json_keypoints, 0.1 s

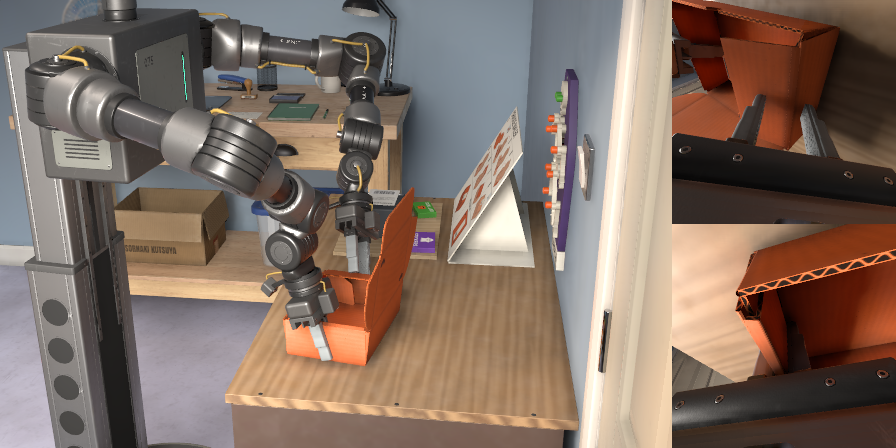R 502 -190 17, 29 -2 -96, 6 100 0, 9. L 504 32 81, 20 -60 -78, 22 80 -56, 42. Base. Camera 902 -1486 785, -26 90 -36, 96 27 -2
{"right": {"points": [466.8, -187.5, 131.9, 501.0, -204.5, 17.2, 502.8, -175.8, 17.2]}, "left": {"points": [480.9, 104.1, 174.3, 511.2, 56.6, 63.9, 497.4, 7.4, 98.6]}, "base": [0.0, 0.0, 0.000]}

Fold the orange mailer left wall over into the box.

{"right": {"points": [467.2, -186.4, 126.2, 500.8, -202.6, 11.3, 502.6, -175.7, 11.2]}, "left": {"points": [478.3, 80.3, 176.8, 512.1, 54.4, 60.4, 500.6, -0.9, 85.9]}}
